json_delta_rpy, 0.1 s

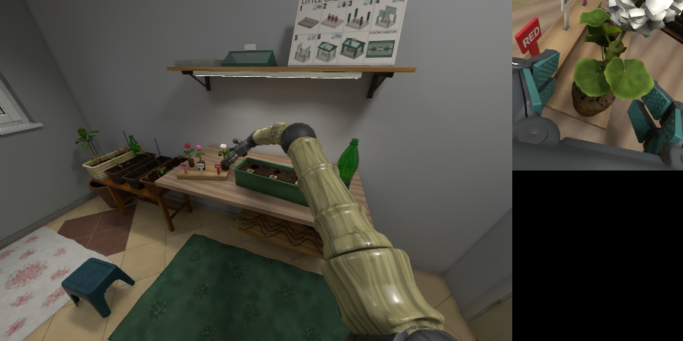R 1062 -325 85, 32 76 -56, 92 -39 0, 92. Base. Head -28 31. Camera 131 -43 578, 76 -40 -52, -47 -88 0

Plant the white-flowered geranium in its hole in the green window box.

{"arm": {"position": {"x": 1.5, "y": 3.9, "z": -2.3}}}
